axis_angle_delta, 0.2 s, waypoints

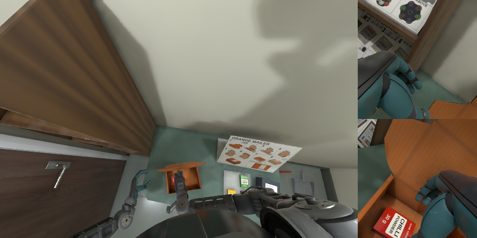R 116 15 914, 0 0 -100, 100 -6 0, 73, tips 15 3 124, 21 90 126, 4 91 125, -12 90 122. L 192 180 1008, 31 -81 -50, -93 -37 1, 36, tips 15 -21 125, 21 -72 125, 4 -73 125, -13 -73 122. Base. Head -12 69. Camera 215 -11 1810, 35 -8 -93, -21 -98 0

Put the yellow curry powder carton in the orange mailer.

right position: -0.5 -4.7 1.8; rotation: -0.07 0.01 1.00 7.5; gripper: 7.2; index: 0.0 0.0 0.0; middle: 0.0 0.0 0.0; ring: 0.0 0.0 0.0
left position: 0.0 -0.1 0.0; thumb: 0.0 0.0 0.0; index: 0.0 0.0 0.0; ring: 0.0 -0.1 0.0
